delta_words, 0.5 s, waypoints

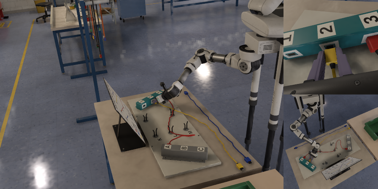R 19 1028 1878, -54 60 59, 73 -1 68, 23. Base. Camera 1080, -4 46 89, 100 8 0

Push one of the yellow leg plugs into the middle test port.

R left 10 away 11 tipaway 0 close 23 B500500500
